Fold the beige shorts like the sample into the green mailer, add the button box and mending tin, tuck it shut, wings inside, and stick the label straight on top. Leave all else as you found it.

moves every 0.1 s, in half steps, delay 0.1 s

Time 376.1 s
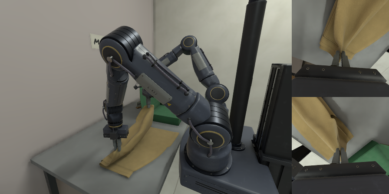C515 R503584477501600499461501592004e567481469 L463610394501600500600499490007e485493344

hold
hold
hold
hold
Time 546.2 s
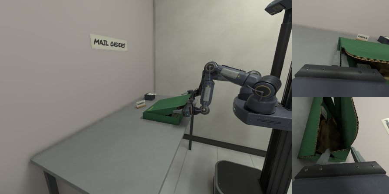C515 R597602596408521467474404512069e642536559 L554604506412520543543494590003e624520505

hold
hold
R501498498500500500493
hold
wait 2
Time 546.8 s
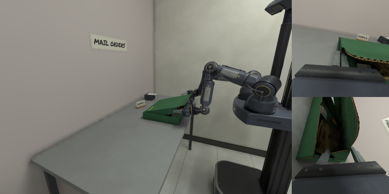C515 R596602596408521467474404512062e642536559 L554604506412520543543494590003e624520505

R502500500500500500493
hold
R502500500500500500493
hold
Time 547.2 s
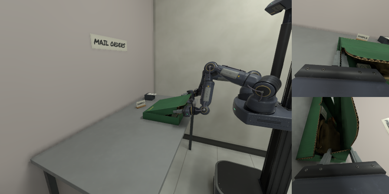C515 R596602596408520467474404512055e642536559 L554604506412520543543494590003e624520505

hold
R502500500500500500504
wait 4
L502500500499502496514
hold
L502500500501500498500
L502498500501500498500
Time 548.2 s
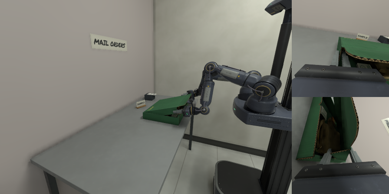C515 R596602596408520467474404512055e642536559 L554604505412520543543494590016e624520505

hold
hold
L509496494
L525492486
